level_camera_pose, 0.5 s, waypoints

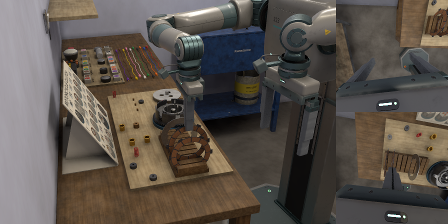R 56 579 1007, 0 100 0, -25 0 97, 3. L 276 472 765, 0 100 0, -41 0 91, 128. Base. Camera 1552, -1 46 89, 100 2 0
R514645502500600500475500597003 L569618441500600500459500591128 B500500500

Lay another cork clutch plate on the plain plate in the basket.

R509617512516595475468529590000
